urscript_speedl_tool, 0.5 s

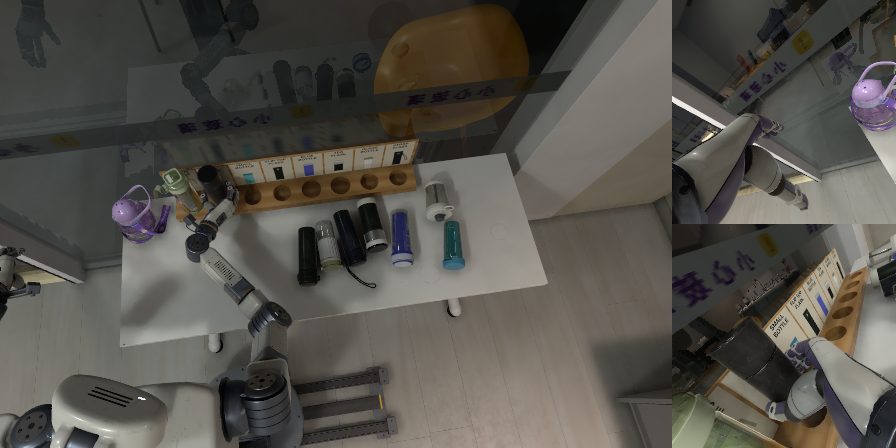R -394 1300 621, -36 29 88, 92 -1 38, 63, tips 15 8 125, 22 85 126, 4 86 125, -13 86 122, -27 81 110. L -824 1127 297, -13 97 18, 37 22 -90, 96, tips 15 12 123, 21 -106 124, 4 -106 125, -13 -107 122, -28 -104 102. Base. Camera 2177, 0 93 36, 100 0 0

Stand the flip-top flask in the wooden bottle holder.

speedl(in_tool([0.000, 0.000, 0.000, 0.00, 0.00, 0.00]), a=5) # right
rq_move(56) # right
set_thumb([0.000, -0.002, 0.001]) # right
set_index([-0.002, 0.002, 0.000]) # right
set_middle([0.000, 0.001, 0.000]) # right
set_ring([0.000, 0.001, 0.001]) # right
set_little([0.000, 0.013, -0.003]) # right
speedl(in_tool([0.000, 0.000, 0.000, 0.00, 0.00, 0.00]), a=5) # left
rq_move(0) # left
set_thumb([0.000, 0.000, 0.000]) # left
set_index([0.000, 0.000, 0.000]) # left
set_middle([0.000, 0.000, 0.000]) # left
set_ring([0.000, 0.000, 0.000]) # left
set_little([0.000, 0.000, 0.000]) # left
set_base([0.000, 0.000, 0.000])
